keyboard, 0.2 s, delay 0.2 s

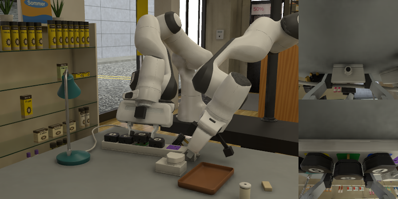R -28 334 1142, -17 89 -43, 93 0 -37, 59. L 144 374 1082, -47 86 19, -37 0 -93, 55. Camera 402, 0 18 98, 100 0 0

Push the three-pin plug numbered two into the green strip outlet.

R> r7 w2 z5 L> x10
